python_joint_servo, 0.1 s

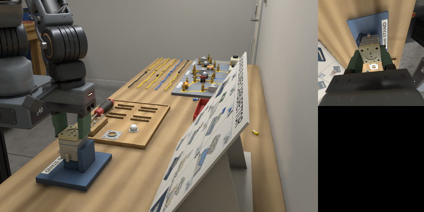R joints 38 27 109 0 44 56, 404 -268 927, 0 0 -100, -100 6 0, 46. Torso joints 504. Base. Camera 707 -832 1221, -18 92 -36, 98 20 1
arm.servo_j([0.661, 0.473, 1.895, -0.001, 0.773, 0.969])
arm.gripper.move(0.046)
torso.move(0.504)
base.move(0.000, 0.000, 0.000)

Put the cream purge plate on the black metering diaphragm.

arm.gripper.move(0.056)
